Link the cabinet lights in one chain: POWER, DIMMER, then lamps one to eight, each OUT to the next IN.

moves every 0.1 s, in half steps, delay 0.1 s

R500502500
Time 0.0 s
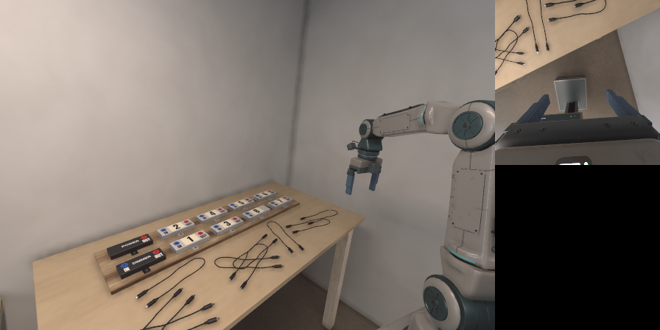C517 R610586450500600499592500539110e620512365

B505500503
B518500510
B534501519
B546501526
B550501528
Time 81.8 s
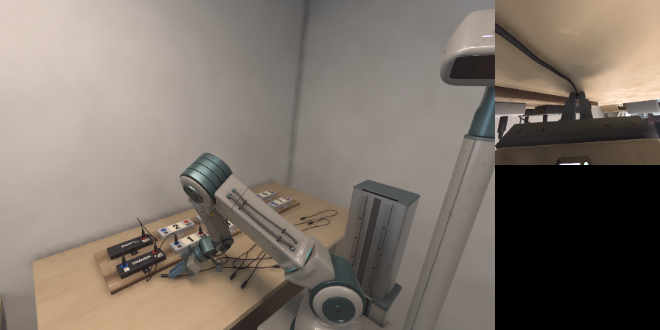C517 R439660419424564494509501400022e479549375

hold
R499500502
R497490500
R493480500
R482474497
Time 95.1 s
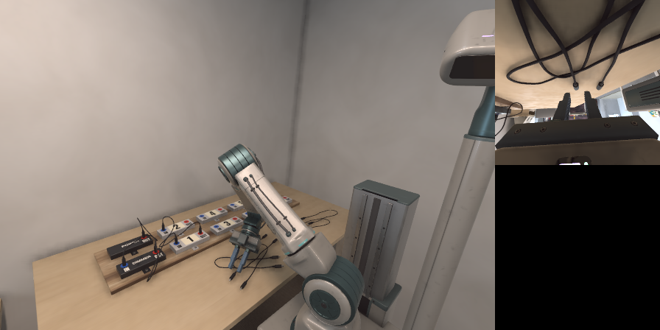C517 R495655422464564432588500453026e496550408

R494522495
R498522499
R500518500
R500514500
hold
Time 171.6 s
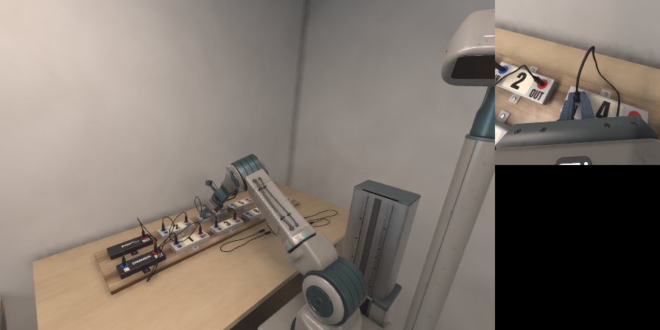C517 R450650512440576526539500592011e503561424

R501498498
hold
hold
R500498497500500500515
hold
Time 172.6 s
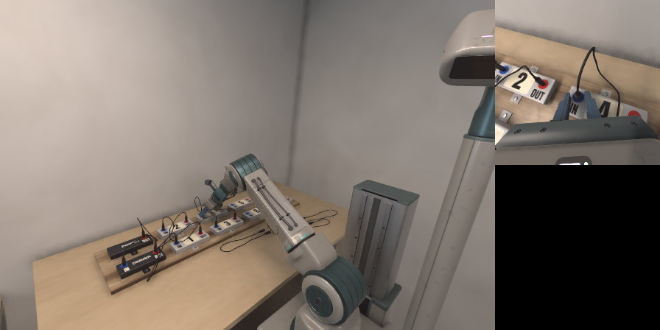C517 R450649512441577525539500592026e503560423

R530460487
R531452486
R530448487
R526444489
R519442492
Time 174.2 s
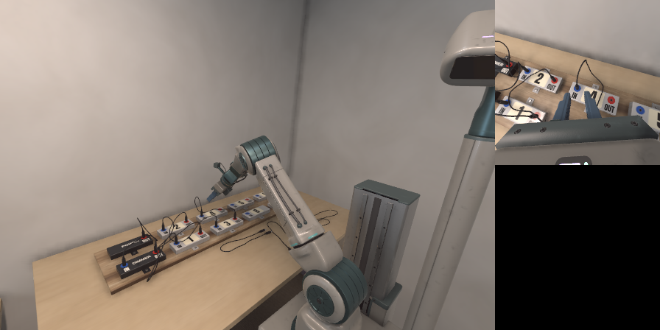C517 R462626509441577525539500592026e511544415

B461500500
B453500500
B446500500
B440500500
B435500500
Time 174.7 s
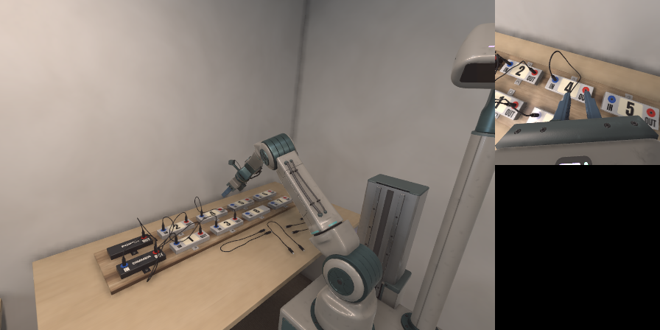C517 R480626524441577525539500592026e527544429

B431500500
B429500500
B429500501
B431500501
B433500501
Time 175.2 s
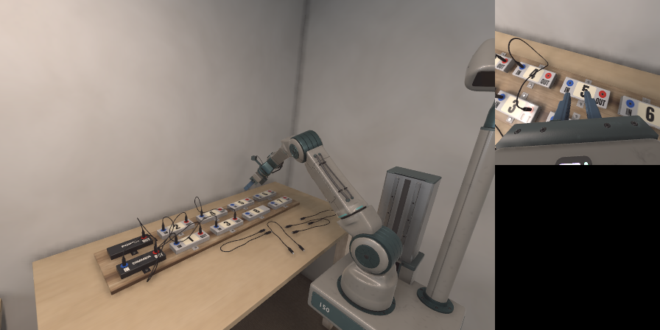C517 R508626548441577525539500592026e555544452

B437500500
B443500500
B450500500
B458500501
B467500501
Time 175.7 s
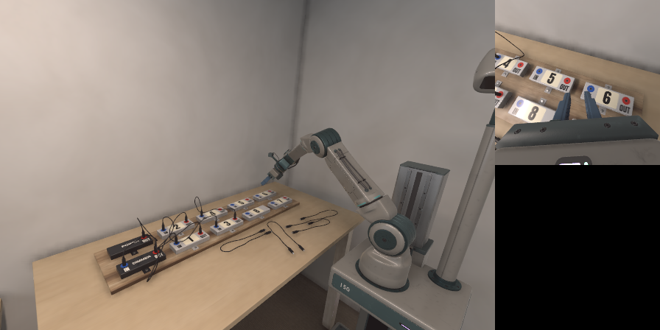C517 R531626567441577525539500592026e579544473

B476500500
B486500500
hold
hold
hold
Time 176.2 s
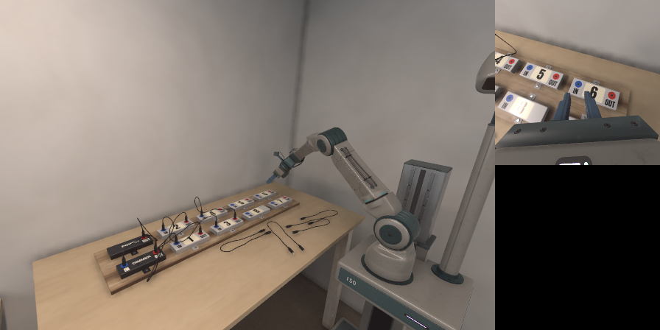C517 R538626573441577525539500592026e588544480

hold
hold
hold
R497502488498494493500
R494502475495488484500
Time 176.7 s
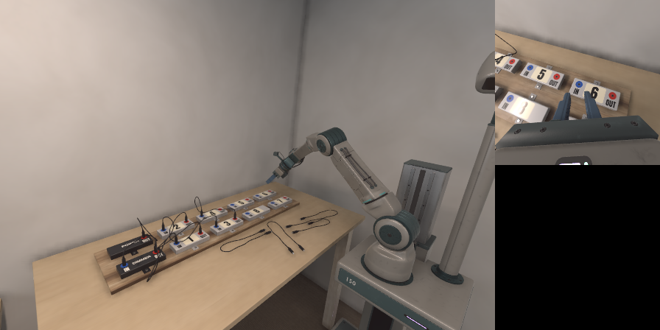C517 R538626572442577524539500592026e588544479

R490504460491484476500
R488506449489480472500
R489508442491478468500
R490510437492478467500
R488510433494478468500
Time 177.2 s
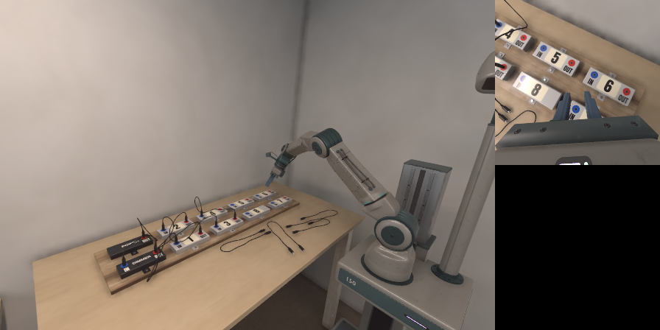C517 R535627560459591510522500597026e581545475

R487512430494480468500
R487514428495480466500
R488516426497478468500
R488518426498478466500
R489518424500478467500
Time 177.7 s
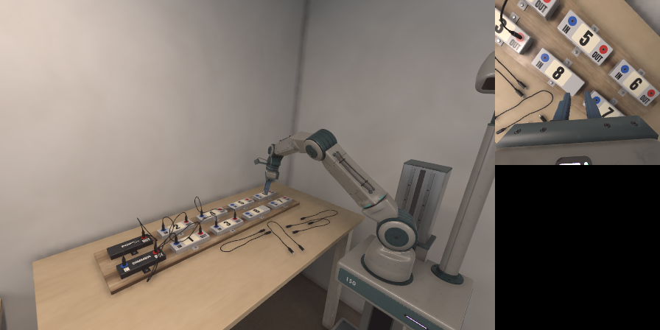C517 R532630541486599501503500600026e572545464

R488522423500478467500
R488522426502478467500e457514440
R488524429505478466500
R488524429505478466500
R492526431507478468500
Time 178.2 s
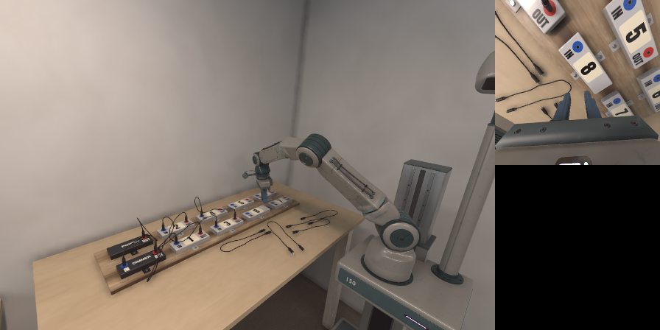C517 R529636522516599503482500598026e562547450

R491526436507478468500
R491530438508480469500
R490530443510480470500
R492530447511478468500
R493530452513478470500
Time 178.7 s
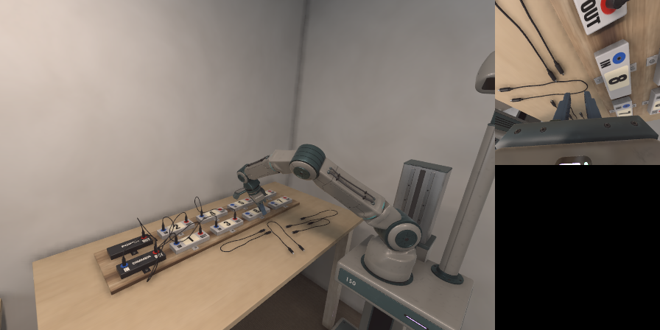C517 R527643506542589517463500593026e553554434

R493534460514478471500
R495534466514478471500
R496534475516478472500
R496534482518480473500
R498528489513484480500e480552457
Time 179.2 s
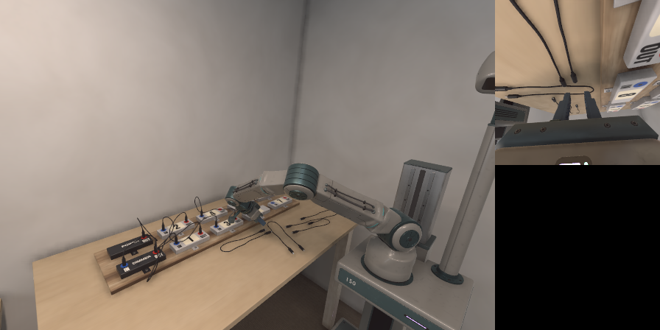C517 R526651497558572538445500583026e545565419

R499520494508490486500e487538470
R500510500505494494500e494518488
hold
hold
hold
R505512504500502500500
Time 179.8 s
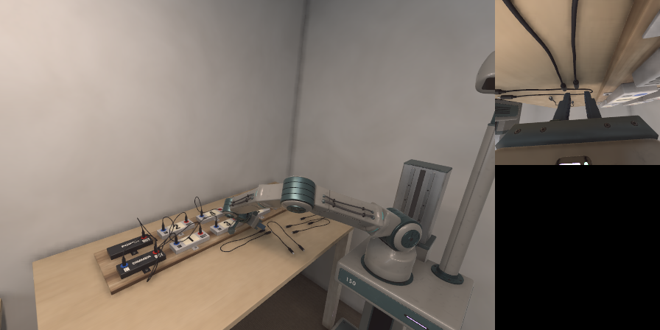C517 R526654496561564546439500579026e542573412

R508524506
R506530505
R502528501
R501520498
R500514500
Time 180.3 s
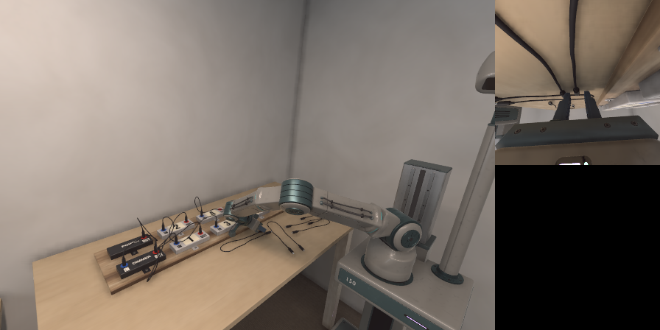C517 R527659497561564546440500580026e541576414

hold
hold
R500504500500500500493
hold
hold
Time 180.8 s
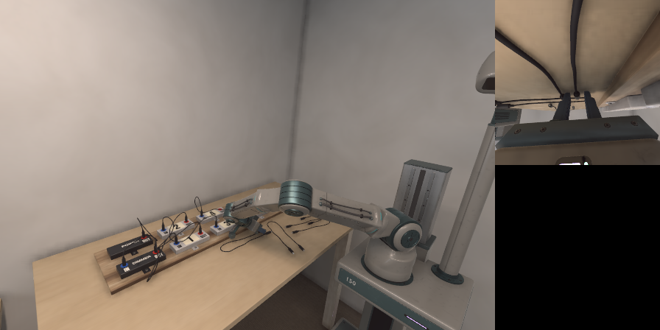C517 R527661496562564546440500580025e541577414

hold
R499504502500500500481
hold
hold
hold
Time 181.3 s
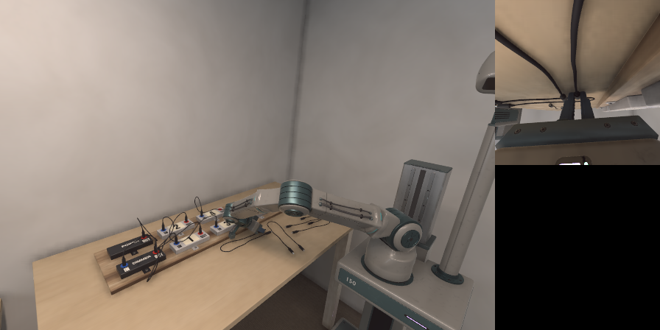C517 R527661496562564546440500580010e541577414

R500504500
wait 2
R499488502499500504500
R498470503496502509500
R496448509488504516500
R490440517482504524500
R482438527478506529500
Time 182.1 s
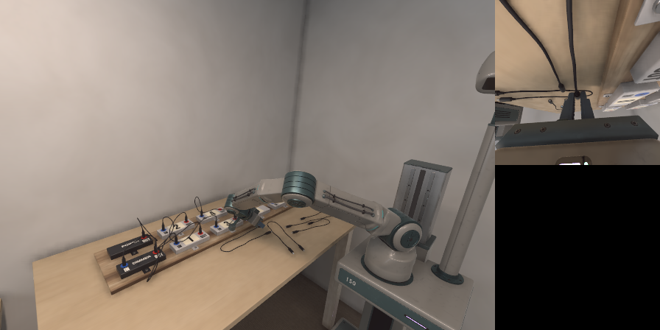C517 R526653498557571541441500581010e543570416

R477442530479506532500
R471448538479506532500
R468454543479506532500
R464460548480506530500
R460466550482506531500e521488568
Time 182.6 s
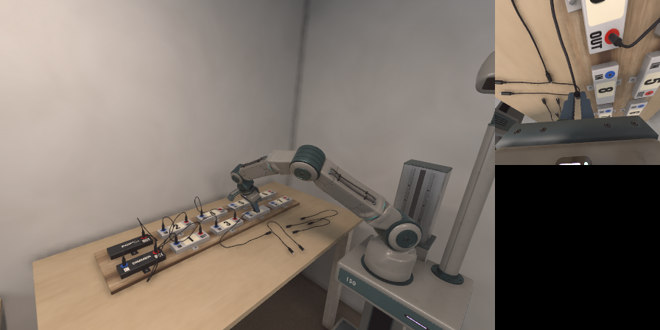C517 R519638507535591522446500584010e552554432

R456472555480506533500e519500572
R457476558480506533500
R456482559480506533500
R454488558483506532500
R454494558483506532500
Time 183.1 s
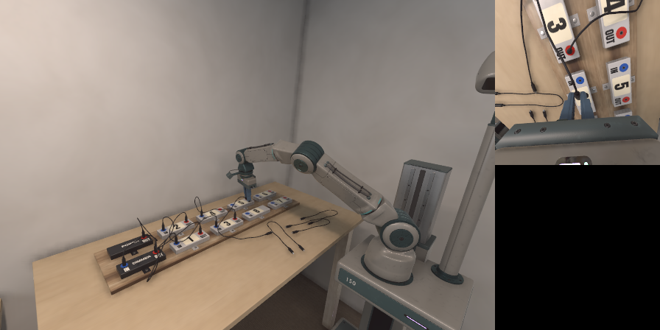C517 R507631522508600504451500587010e557554452

R455500556483506532500
R456506555482506534500
R457512550484506535500
R460520547484506535500
R463524542485506534500
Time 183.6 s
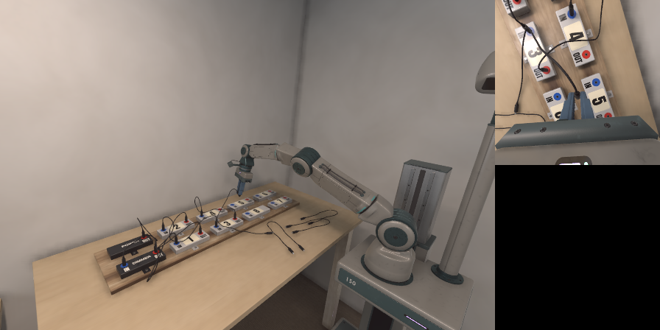C517 R495631536478597489456500590010e563565473

R468530536485506534500
R472534531485506534500
R479540524485508534500
R486544519486508532500
R493536510491504526500
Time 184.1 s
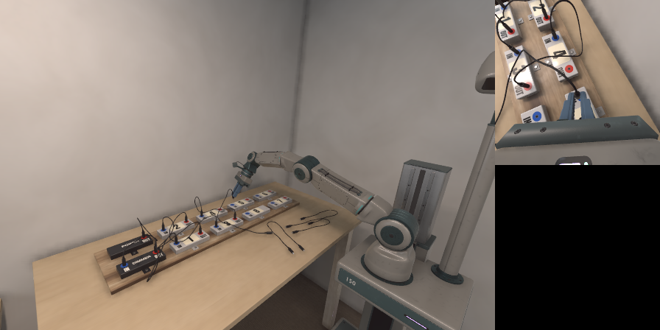C517 R488639545450584479461500592010e569577487

R496528505495502516500
R497516500497502508500
hold
hold
hold
R503506500
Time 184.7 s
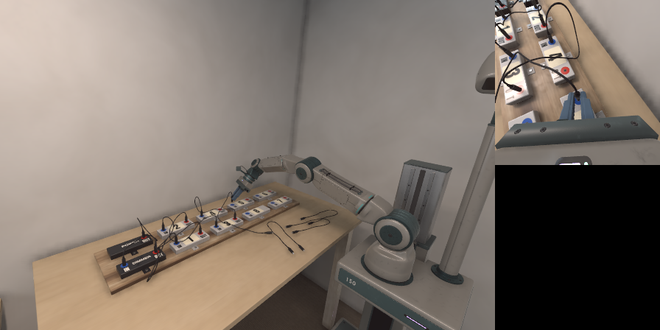C517 R487644546441577476463500593010e572578490

R504512501
R502514501
R500516500
R500516500
R500520500
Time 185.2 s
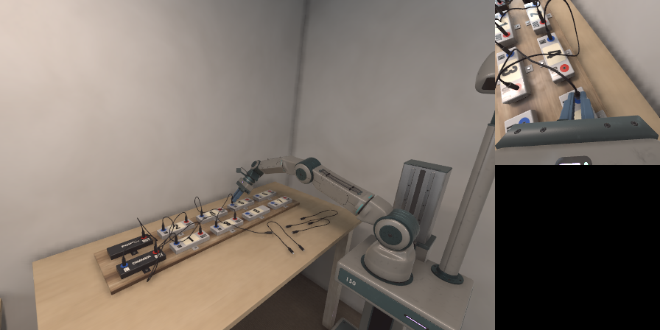C517 R487647546441577476463500593010e572579490

R501526498
R501532498
R501536498
R501536498
R501532498
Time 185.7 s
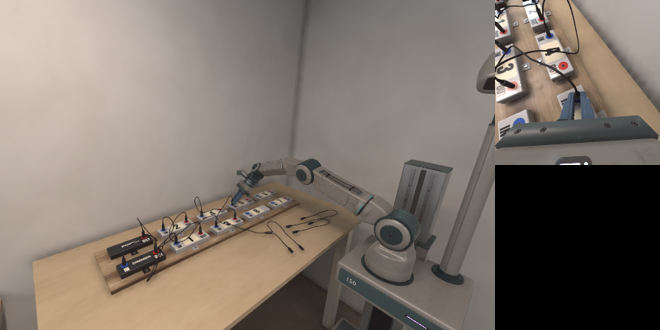C517 R488649546439576476463499593010e572581491

R501528498
R500516500
R501504498
R501498498
R501494498
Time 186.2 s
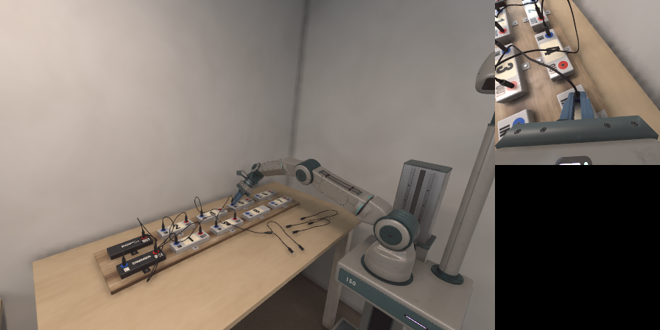C517 R488650546440577476463500593010e572581491

hold
hold
R501500498
hold
hold
hold
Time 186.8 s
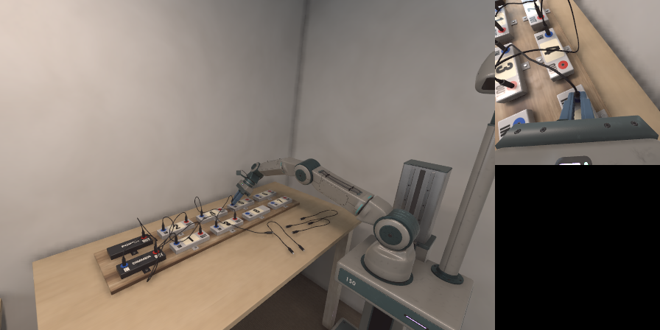C517 R488650546441577477463500593010e571581491

R500502500500500500500
hold
hold
hold
R500502500500500500516
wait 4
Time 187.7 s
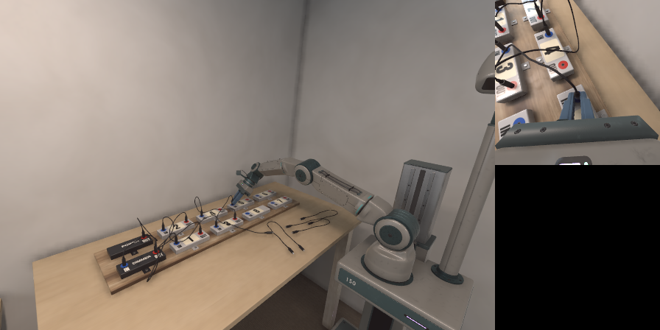C517 R488650546441577477463500593021e571581491

hold
R503498500
R510482503
R521464506
R529454504504500491500
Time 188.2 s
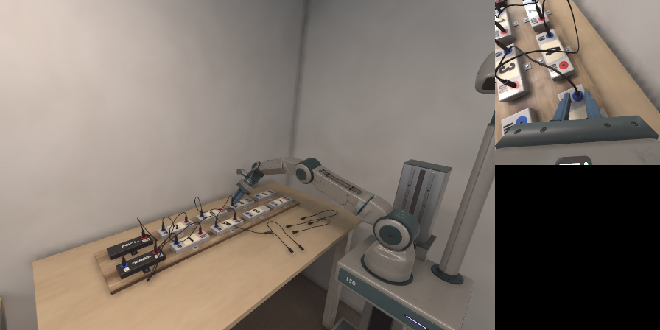C517 R489647546441577477463500593026e572579491

R530454500507502480500
R528458493512504471500
R528464489514506465500
R527468480513506462500
R530472473512506464500
